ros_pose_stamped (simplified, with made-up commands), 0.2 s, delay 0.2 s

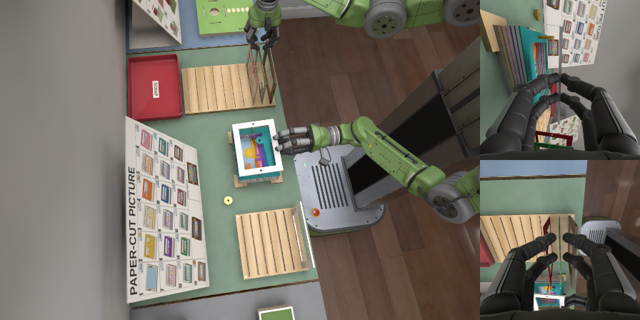R 429 -324 162, 0 0 -100, -100 -1 0, 9, tips 19 -13 147, 18 12 147, -18 12 146, -18 -12 146. L 417 1 94, 99 0 -10, 10 0 99, 0, tips 18 6 146, 18 -7 146, -18 -7 146, -18 6 146. Base. Camera 621 342 941, -9 -34 -94, -99 13 5
right_pose: {position: {x: 0.4293, y: -0.3236, z: 0.1623}, orientation: {x: 0.709, y: -0.705, z: 0.001, w: 0.000}}
right_gripper: {position: 0.0091}
right_thumb: {thumb_x: 0.0186, thumb_y: -0.0130, thumb_z: 0.1469}
right_index: {index_x: 0.0184, index_y: 0.0121, index_z: 0.1465}
right_middle: {middle_x: -0.0184, middle_y: 0.0121, middle_z: 0.1462}
right_ring: {ring_x: -0.0184, ring_y: -0.0122, ring_z: 0.1463}
left_pose: {position: {x: 0.4173, y: 0.0010, z: 0.0942}, orientation: {x: 0.524, y: 0.525, z: 0.474, w: 0.475}}
left_gripper: {position: 0.0000}
left_thumb: {thumb_x: 0.0183, thumb_y: 0.0059, thumb_z: 0.1455}
left_index: {index_x: 0.0184, index_y: -0.0070, index_z: 0.1461}
left_middle: {middle_x: -0.0184, middle_y: -0.0069, middle_z: 0.1458}
left_ring: {ring_x: -0.0184, ring_y: 0.0060, ring_z: 0.1457}
base: {forward: 0.0000, left: 0.0000, turn_left: 0.000}

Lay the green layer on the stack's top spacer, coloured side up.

right_pose: {position: {x: 0.4293, y: -0.3236, z: 0.1556}, orientation: {x: 0.709, y: -0.705, z: 0.001, w: 0.000}}
right_gripper: {position: 0.0088}
right_index: {index_x: 0.0184, index_y: 0.0129, index_z: 0.1463}
right_middle: {middle_x: -0.0184, middle_y: 0.0124, middle_z: 0.1463}
right_ring: {ring_x: -0.0184, ring_y: -0.0126, ring_z: 0.1464}
left_pose: {position: {x: 0.4176, y: 0.0019, z: 0.0903}, orientation: {x: 0.524, y: 0.525, z: 0.474, w: 0.475}}
left_thumb: {thumb_x: 0.0183, thumb_y: -0.0222, thumb_z: 0.1265}
left_index: {index_x: 0.0184, index_y: 0.0345, index_z: 0.1128}
left_middle: {middle_x: -0.0184, middle_y: 0.0345, middle_z: 0.1135}
left_ring: {ring_x: -0.0184, ring_y: -0.0340, ring_z: 0.1147}
base: {forward: 0.0001, left: 0.0000, turn_left: 0.000}
